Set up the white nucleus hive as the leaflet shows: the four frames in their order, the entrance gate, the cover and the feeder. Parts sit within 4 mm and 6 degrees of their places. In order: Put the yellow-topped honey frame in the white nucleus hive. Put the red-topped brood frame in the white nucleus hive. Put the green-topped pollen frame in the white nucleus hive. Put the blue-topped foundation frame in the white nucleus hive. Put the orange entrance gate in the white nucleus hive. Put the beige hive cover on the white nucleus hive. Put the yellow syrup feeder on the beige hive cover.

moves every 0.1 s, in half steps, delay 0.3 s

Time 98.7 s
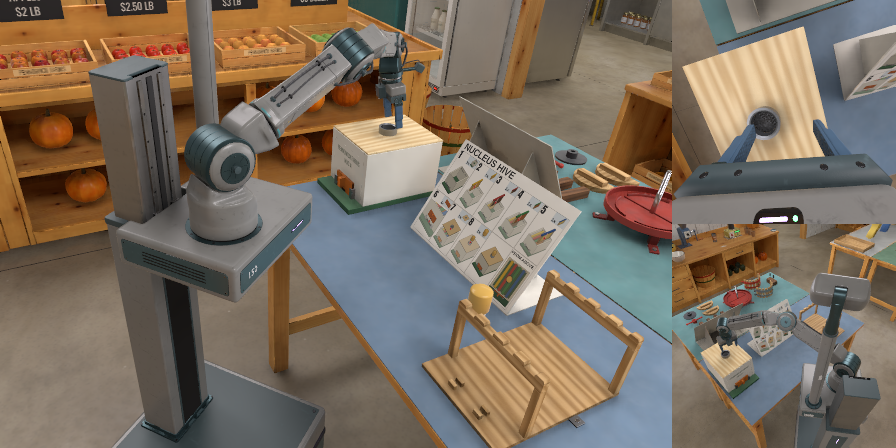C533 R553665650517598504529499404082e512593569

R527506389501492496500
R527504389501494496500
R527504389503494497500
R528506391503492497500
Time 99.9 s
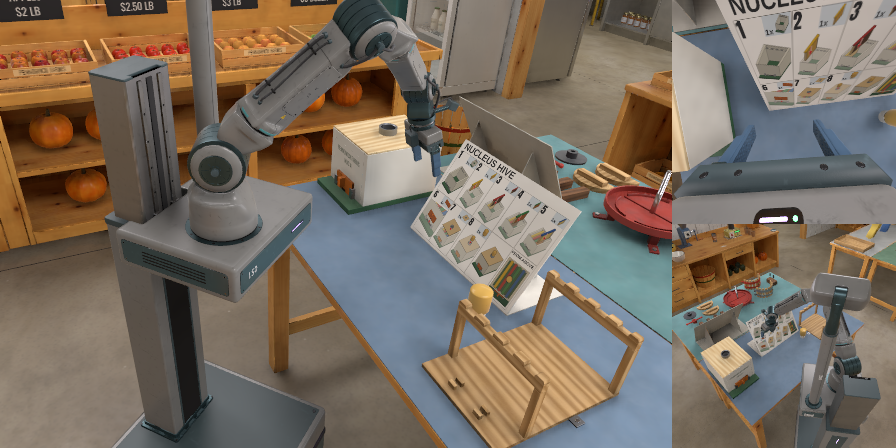C533 R571669583525596513543501410082e517564516

R528518391501494498500
R526524394501494496500e498512425
R526528394501494496500e498516425
R526532394503494495500
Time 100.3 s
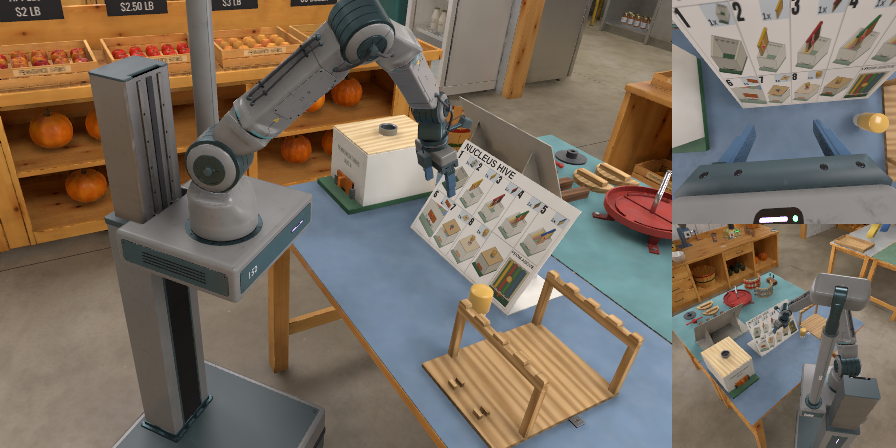C533 R576672561527595516547501412082e514561501

R526534394503494495500
R525538396501494498500
R525542398501494498500
R526546400501496498500
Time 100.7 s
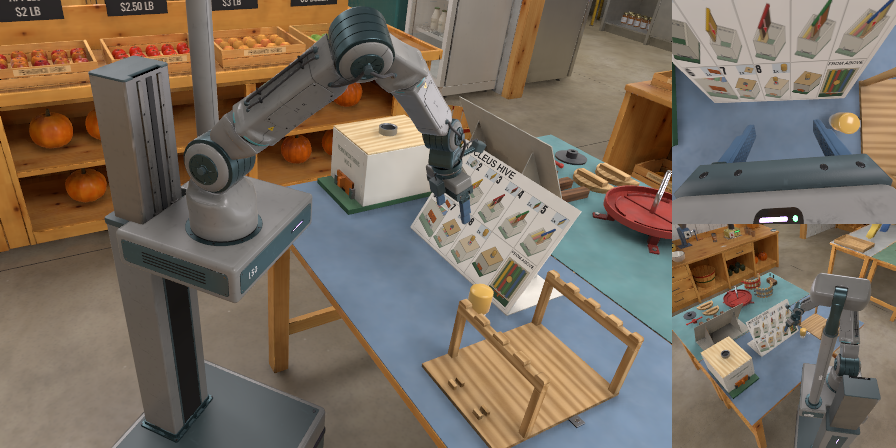C533 R582677540530594518551501414082e514564486

R524548401501496496500
R521546406501496496500
R520542414501496498500
R516532437501496498500e494548439
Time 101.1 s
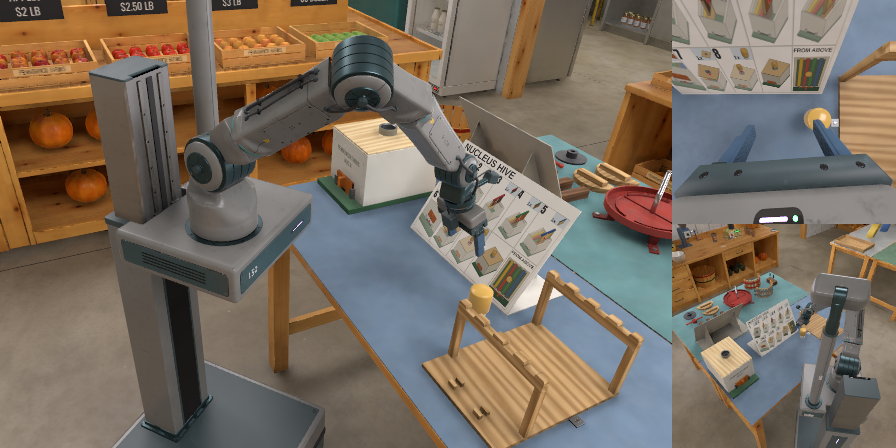C533 R587686519530593520554501416082e515572472

R512520457e495534457
R506510477e496516480
Re499504496
hold
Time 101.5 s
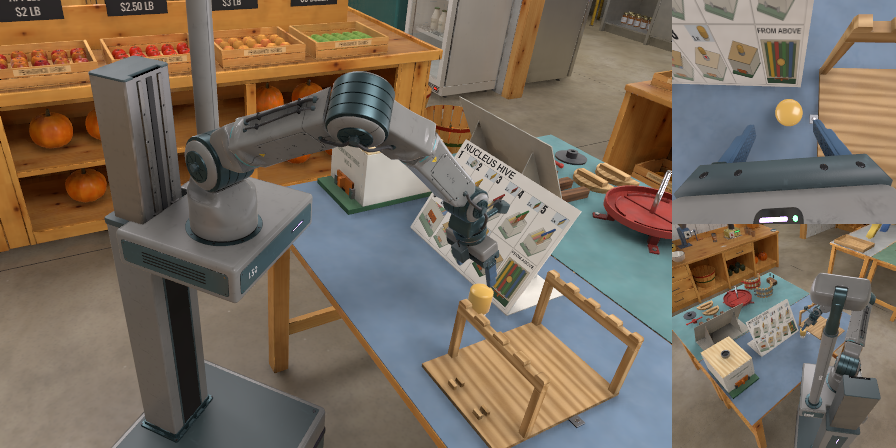C533 R591694504532592522557500418082e514582458

hold
hold
hold
hold
R506520506
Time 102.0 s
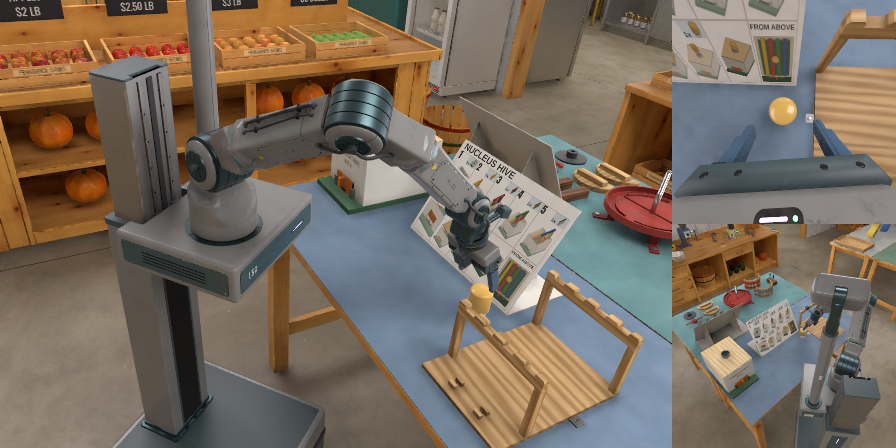C533 R591695502532592522557500418082e514584456

R514540512
R520554519
R522554516
R517548514
R514542510
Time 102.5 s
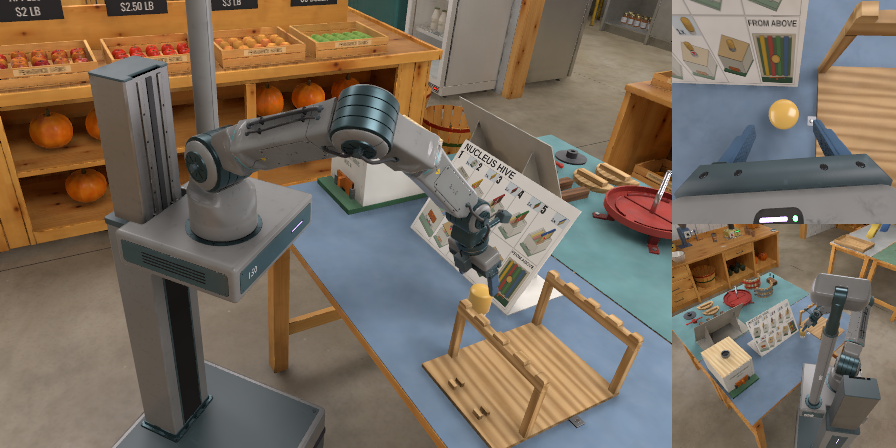C533 R593700504532592522557500418082e516586457

R512534507
R511530507
R507518504
hold
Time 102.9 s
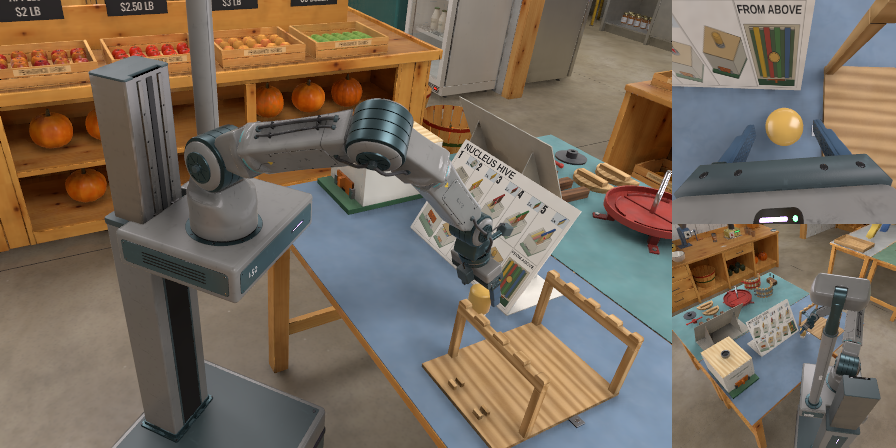C533 R597709506532592522557500418082e523593461

hold
hold
hold
R500500500500500500460
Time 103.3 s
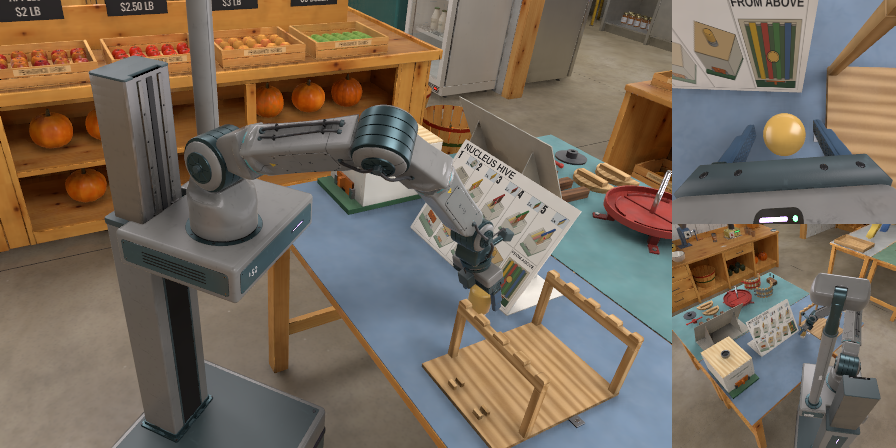C533 R598712507532592522557500418082e525596462

R498500499500500500460
R499500498500500500460
R500500500500500500490
R501498502500500500490
R498482507500500500490
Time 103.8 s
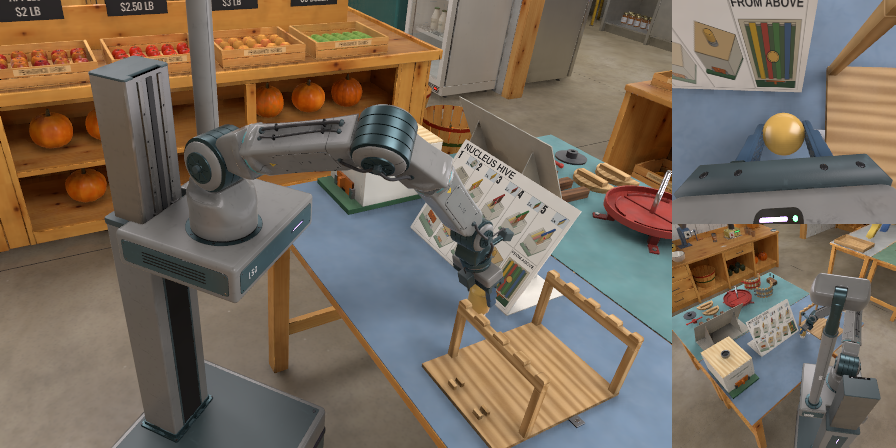C533 R598712507532592522557500418052e525596462

R495460518
R488432537
R483418555
R481408567
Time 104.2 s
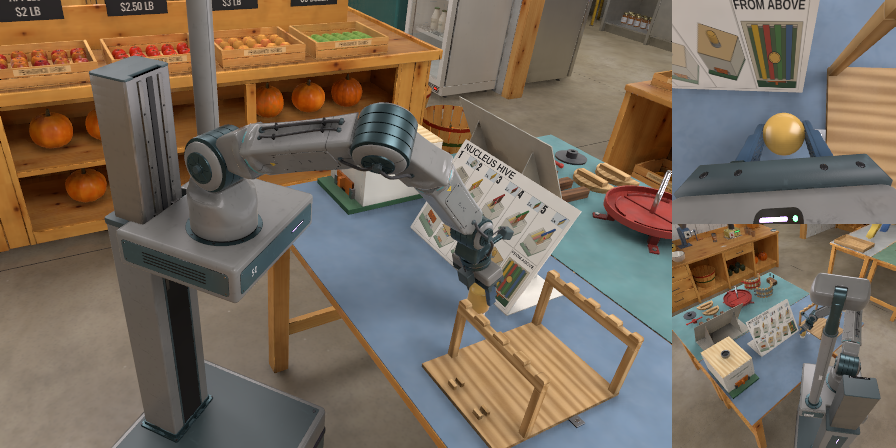C533 R598710508532592522557500418052e525595462

R480406571e476436530
R478406572
R479406569
R478406573
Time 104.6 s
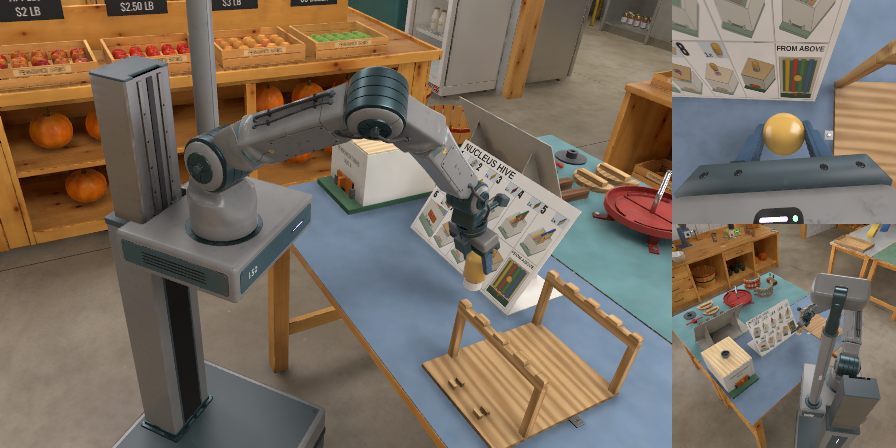C533 R594694519532592522557500418052e521583468

R477408576
R476414580
R475420583
R474428592
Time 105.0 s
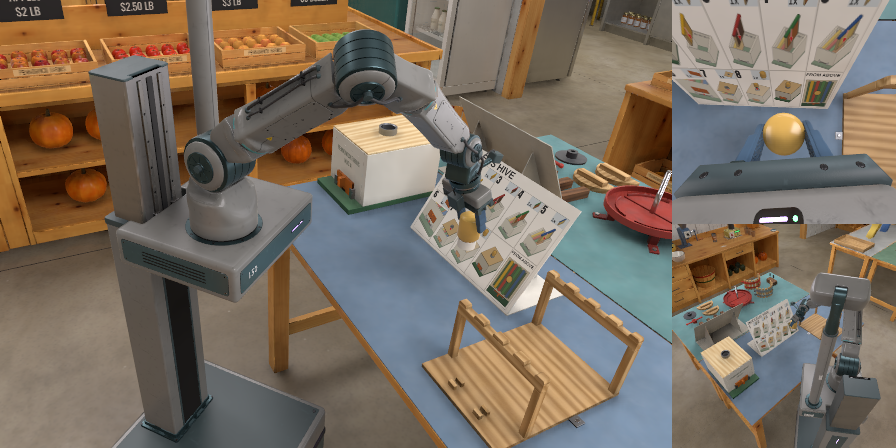C533 R590675533532592522557500418052e516570475

R471436597e487472546
R470446601e492480550
R469454604e495484558
R469466610e499488565
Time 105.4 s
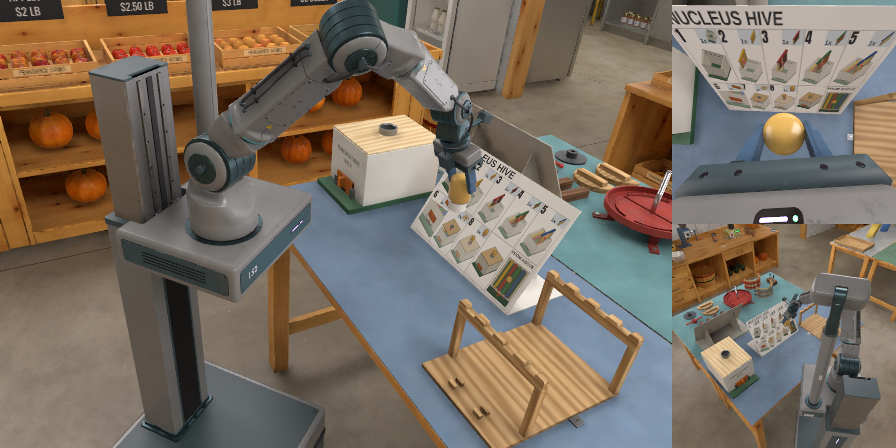C533 R584660551532592522557500418052e510561485

R467474612
R467486612
R465494613
R465500613
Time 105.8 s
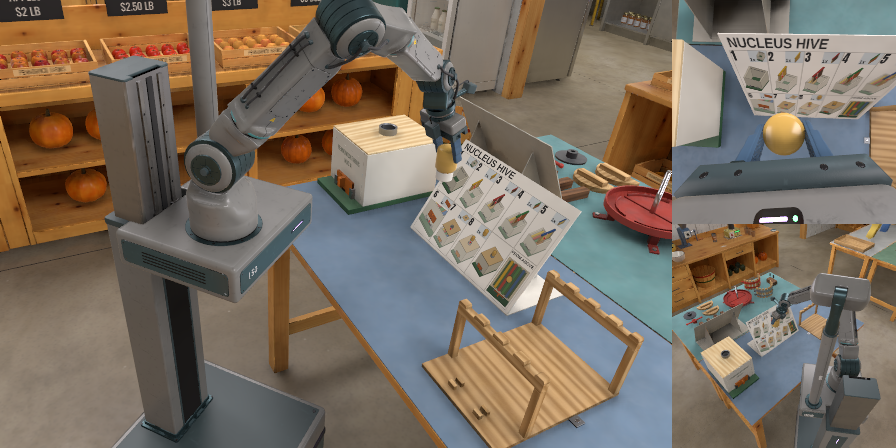C533 R578651572532592522557500418052e509558496

R465504613
R465506613
R465506613
R465504613e515532577
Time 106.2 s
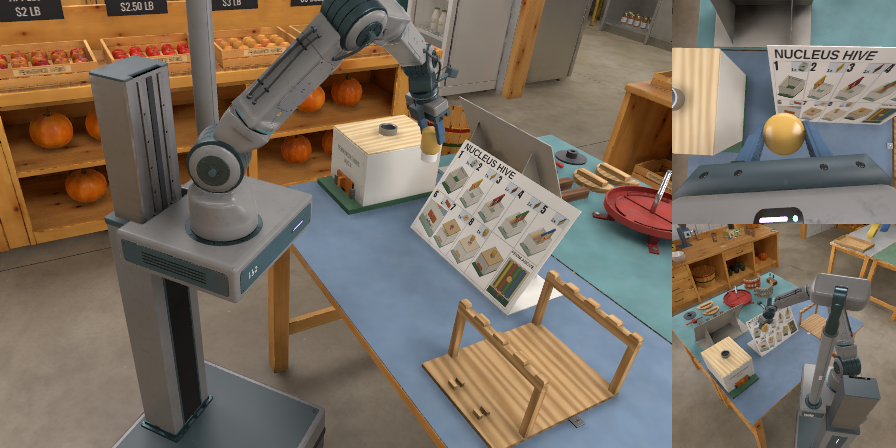C533 R571651595532592522557500418052e511558512

R465504613
R465506613
R465506613
R465504613
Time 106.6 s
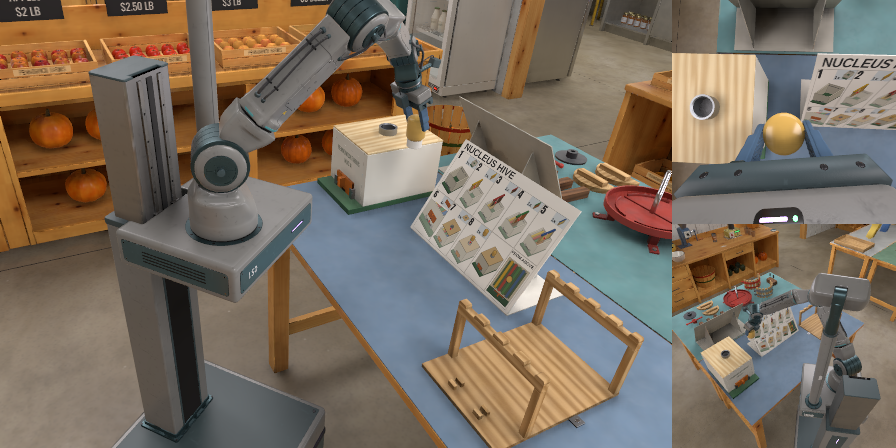C533 R564652618532592522557500418052e514563528

R467504612
R468504608
R468506600
R475504577
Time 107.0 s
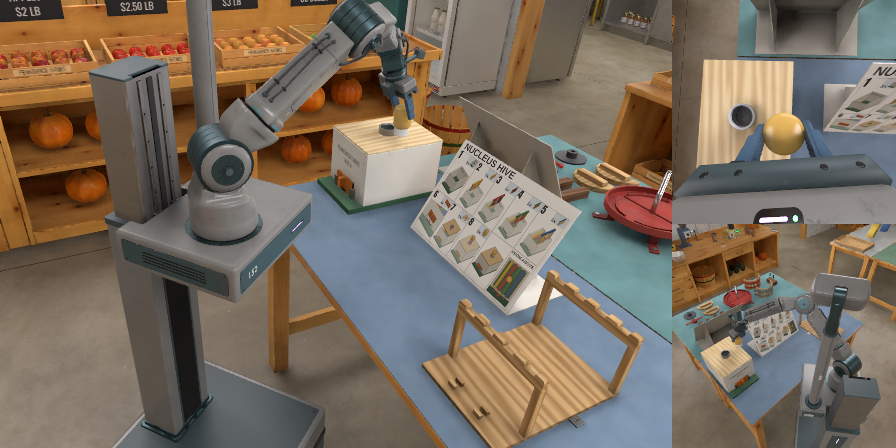C533 R557653641532592522557500418052e514572545

R484502551
R493498525
hold
R499498502
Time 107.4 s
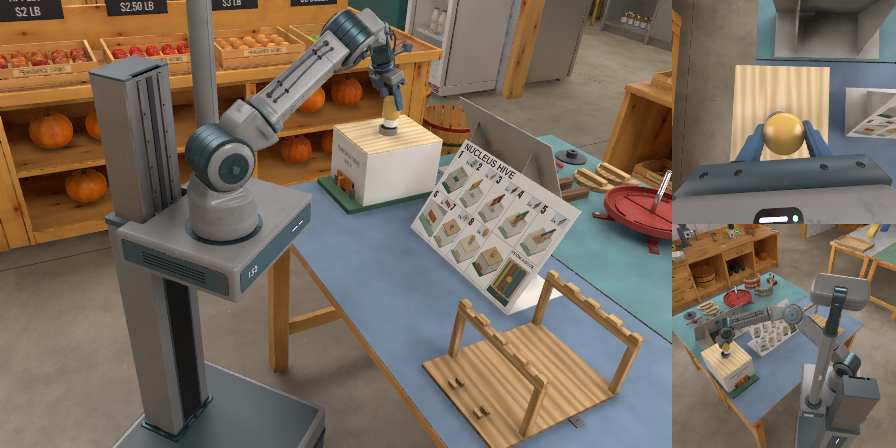C533 R551655659532592522557500418052e510582562

hold
hold
hold
hold
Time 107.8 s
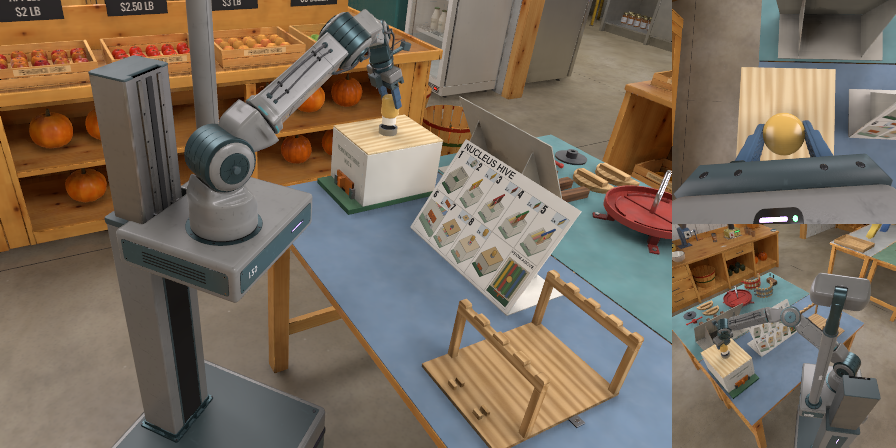C533 R551654662532592522557500418052e509584565

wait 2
R499502498
R499508498
R499512498
R500510500
R500510500
R500510500
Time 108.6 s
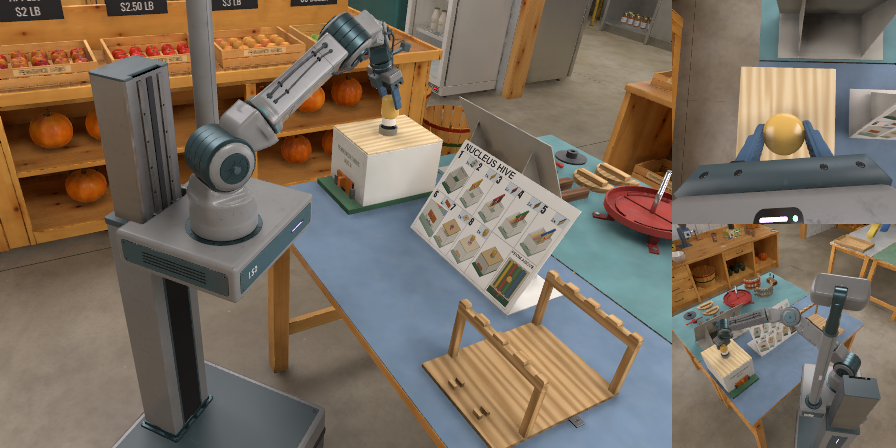C533 R551655662532592522557500418052e509584565

R499510498498500501500
R499510498
R499510498
R500510500e507508496
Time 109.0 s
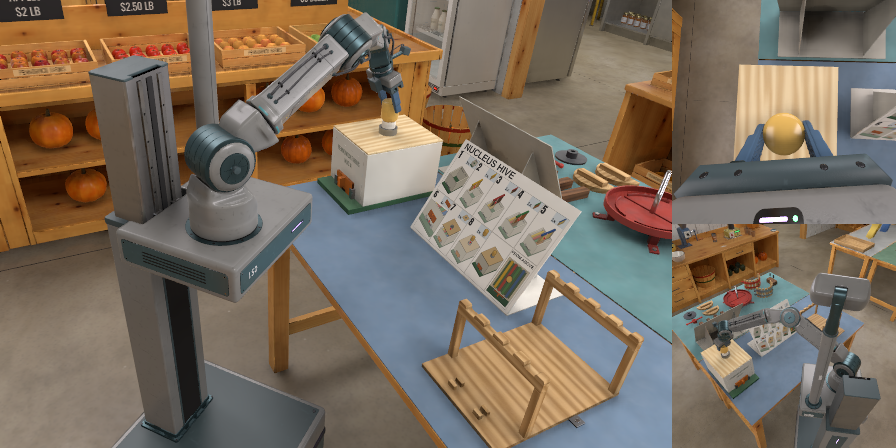C533 R551658662532592522557500418052e510585565

R500510500
R499512498
R498510499
R498506499
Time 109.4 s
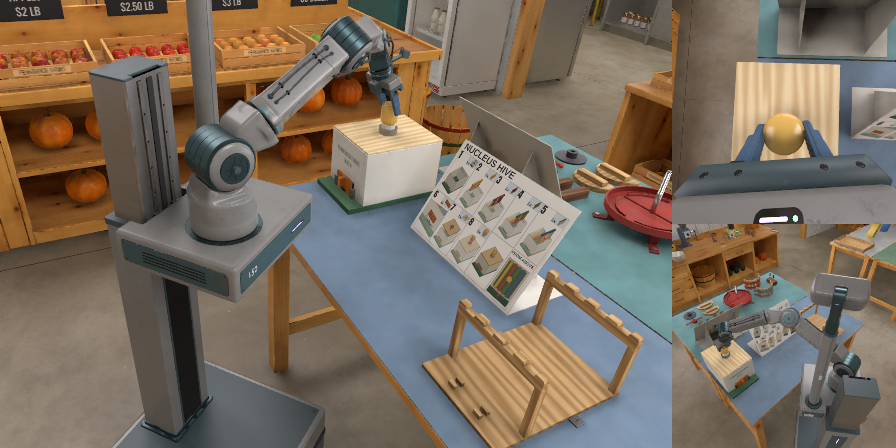C533 R551660662532592522557499418052e510586566

hold
hold
R500502500501500502530
hold
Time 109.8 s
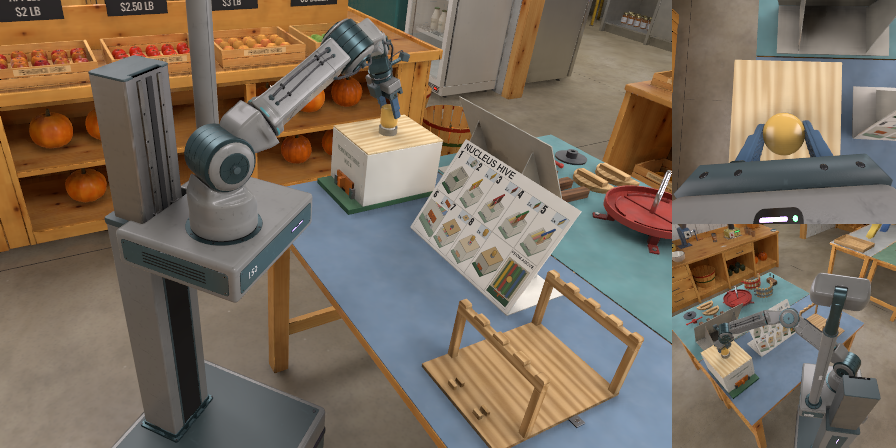C533 R551662662532592522557500418052e511587566

hold
hold
R498494499
R493478496
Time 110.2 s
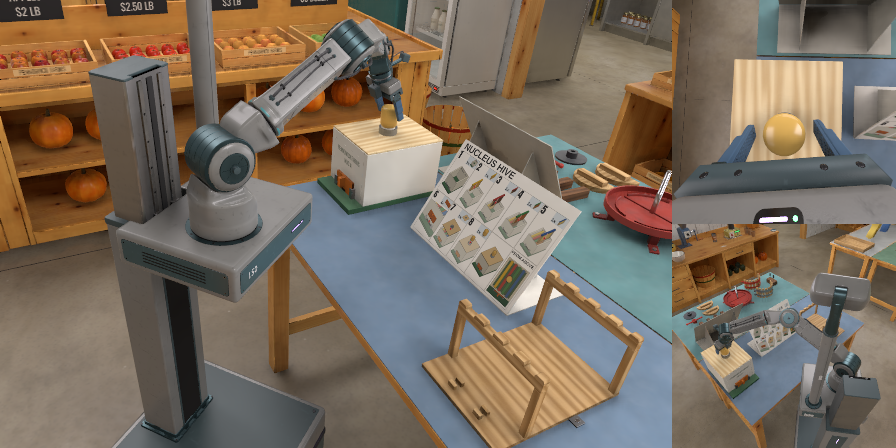C533 R551663662531592522557500418082e511588566

R487462491
R481448487
R478442482
R466438477
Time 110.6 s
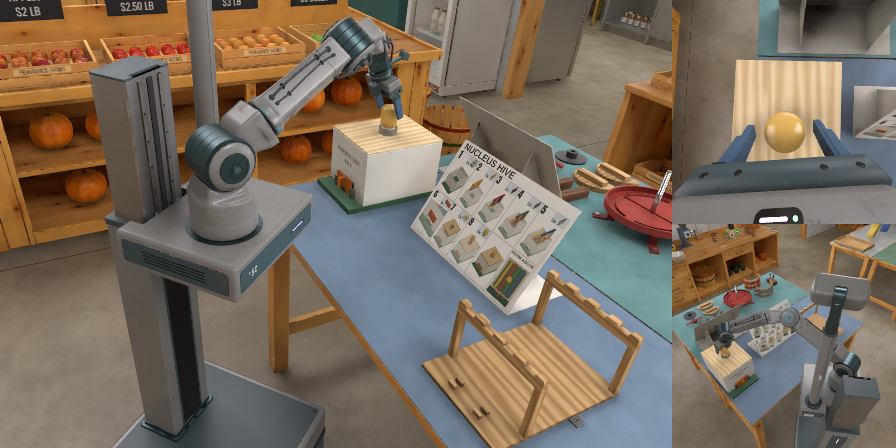C533 R550660662531592522557500418082e511587565

R456436472
R449436471
R454442474
R466458479
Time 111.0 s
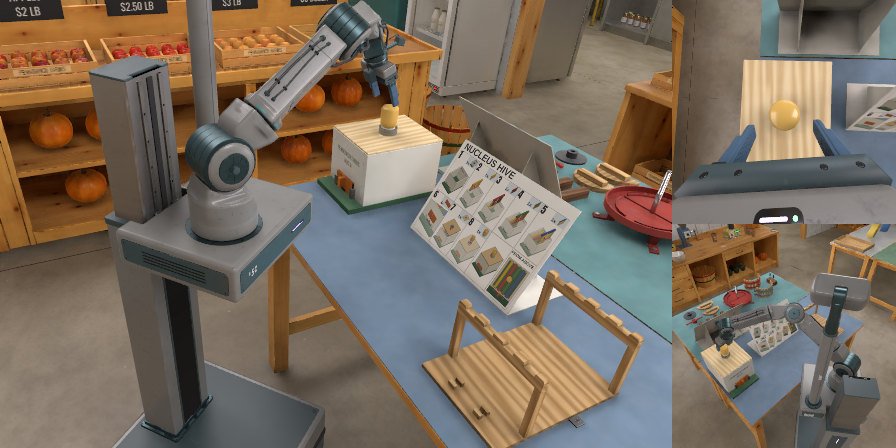C533 R544649658532592522557500418082e508578561

R479472486
hold
hold
hold
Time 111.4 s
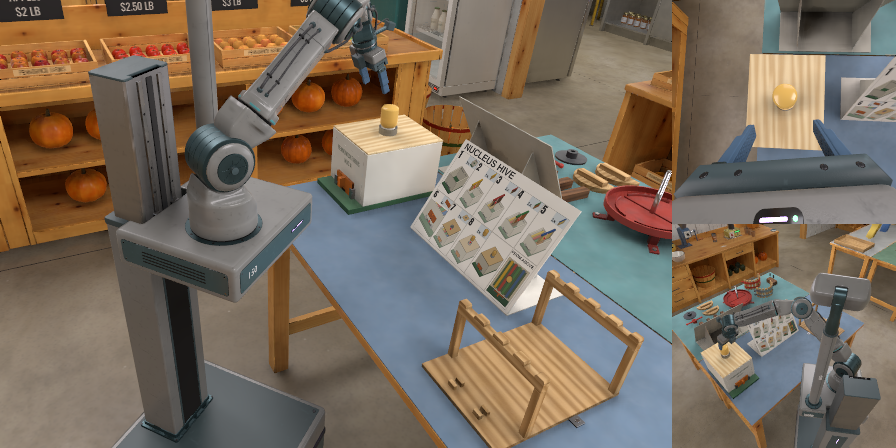C533 R536638653532592522557500418082e503568555

hold
hold
hold
hold
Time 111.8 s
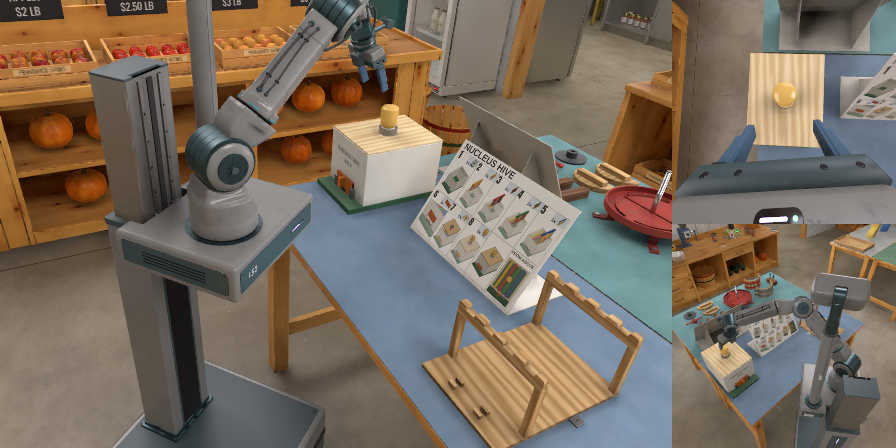C533 R536637652531592522557500418082e503566554

hold
hold
hold
hold
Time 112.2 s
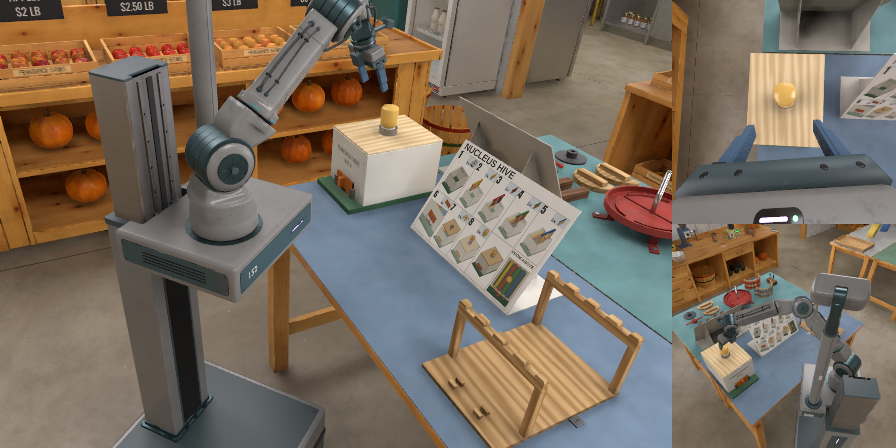C533 R536637652531592522557500418082e503566554

hold
hold
hold
hold
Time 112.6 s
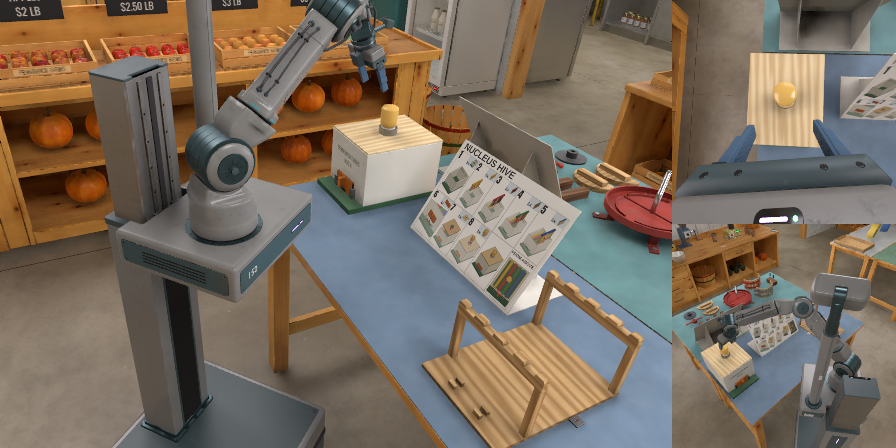C533 R536637652531592522557500418082e503566554

done
